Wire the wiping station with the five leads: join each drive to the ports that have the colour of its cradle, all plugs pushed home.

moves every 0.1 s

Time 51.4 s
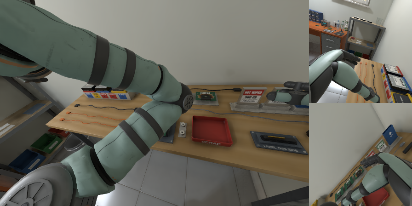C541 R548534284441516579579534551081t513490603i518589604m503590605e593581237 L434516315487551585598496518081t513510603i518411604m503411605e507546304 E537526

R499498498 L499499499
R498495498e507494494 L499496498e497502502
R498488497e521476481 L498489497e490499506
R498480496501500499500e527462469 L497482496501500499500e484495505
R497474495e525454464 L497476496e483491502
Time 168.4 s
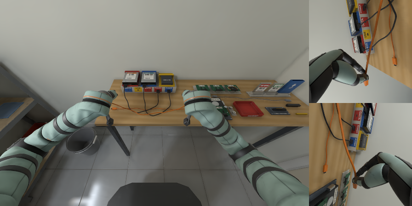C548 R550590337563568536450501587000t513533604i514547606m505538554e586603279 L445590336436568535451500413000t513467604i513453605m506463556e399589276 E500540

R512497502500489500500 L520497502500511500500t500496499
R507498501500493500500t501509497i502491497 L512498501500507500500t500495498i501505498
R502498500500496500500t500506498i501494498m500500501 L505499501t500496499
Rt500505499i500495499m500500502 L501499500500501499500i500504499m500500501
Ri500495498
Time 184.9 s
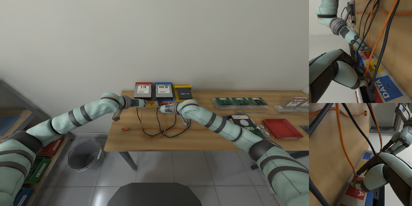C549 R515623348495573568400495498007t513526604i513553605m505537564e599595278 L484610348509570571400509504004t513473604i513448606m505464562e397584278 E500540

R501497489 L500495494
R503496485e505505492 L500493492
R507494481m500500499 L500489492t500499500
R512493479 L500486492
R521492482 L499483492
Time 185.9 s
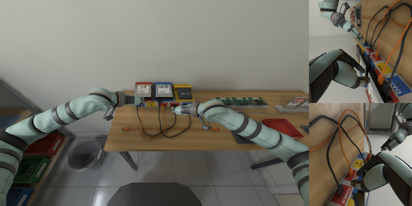C548 R533608336496573568400495498006t513526604i513552605m505537563e617586268 L481597340509570571400509504005t512474605i513448606m505464562e392577277 E500540

R506466500 L496492494
R504475499 L497494496
R502486499
hold
L500498499
hold
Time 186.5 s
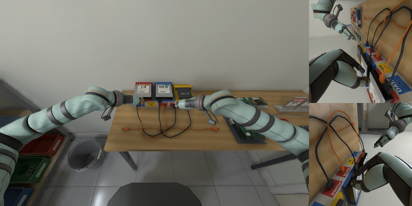C549 R534599336496573568400495498006t513526604i513552605m505537563e620578270 L480595339509570571400509504005t512474605i513448606m505464562e390575276 E500540

R500498499
hold
R501498499 L500499498500499500500
R503498500500501500500 L500498498500498500500
R506498502500504500500 L501498500500495500500
R511497506499507500500e500502498 L502498502499491500500
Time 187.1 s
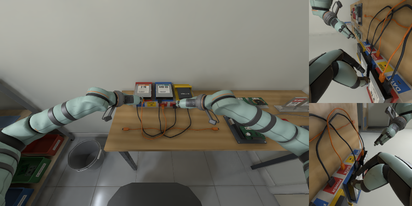C548 R536599338498573568400495502006t513526604i513552605m505537563e621578270 L481595340505570571400509498005t512474605i513448606m505464562e391576276 E500540

R516496511498509500500 L502497505498487500500
R520496516499511500500 L503497508497484499500
R522496519499513500500 L503498510497483499500
R522495519498513500500 L502498510498482500500
R522495519498513500500 L502497510498482500500
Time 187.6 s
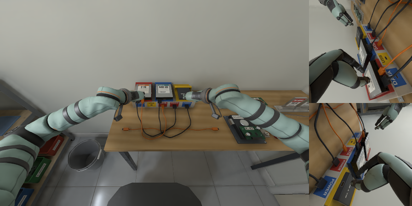C548 R548598348513576564403496525006t513526604i513552605m505537563e621576270 L481595345484574565406509467005t512474605i513448606m505464562e399581282 E500540

R522495519499513500500 L503497510498482499500
R522496519499513500500 L503497510498482500500
R522496519498512500500 L502497511498483500500
R521495519499512500500 L502497511498483500500
R521495519499513500500 L502498511498482500500
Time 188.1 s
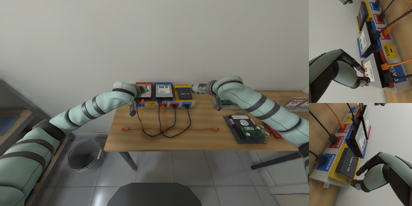C548 R561596359527578557412496547006t513526604i513552605m505537563e620574272 L482594351464577553423507437005t512474605i513448606m505464562e412583289 E500540

R522495519498513500500 L502498511497482499500
R521495519498513500500 L502497511497483499500
R521496519499513500500 L501497511498483500500
R521496518499512500500 L501497511498482500500
R522495519499512500500 L501498511498482500500
